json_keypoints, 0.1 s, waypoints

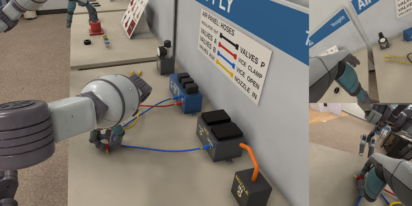R 616 -291 7, -6 -17 -98, -92 39 -1, 0, tips 24 43 132, 27 70 135, 9 54 85. L 678 380 280, 1 0 -100, -97 -25 -1, 119, tips 21 14 152, 30 -130 154, 6 -130 154. Base. Camera 515 -1001 678, 31 77 -56, 92 -38 -1
{"right": {"points": [623.5, -271.0, 125.0, 625.5, -294.8, 7.0, 607.1, -286.9, 6.8], "thumb": [23.6, 42.9, 132.4], "index": [27.1, 70.3, 135.0], "middle": [9.0, 53.6, 84.8]}, "left": {"points": [677.1, 380.2, 400.2, 610.6, 362.7, 279.7, 745.2, 397.4, 280.6], "thumb": [21.4, 13.5, 151.9], "index": [29.9, -129.6, 153.6], "middle": [5.8, -130.1, 154.5]}, "base": [0.0, 0.0, 0.000]}

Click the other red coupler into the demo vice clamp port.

{"right": {"points": [628.8, -273.6, 146.8, 635.0, -297.2, 28.9, 615.1, -291.5, 28.5], "thumb": [26.4, 57.8, 125.5], "index": [30.0, 56.3, 127.1], "middle": [9.0, 53.7, 80.1]}, "left": {"points": [677.6, 380.9, 400.5, 610.1, 363.5, 280.7, 745.0, 396.7, 280.4]}, "base": [-0.2, 0.0, 0.000]}
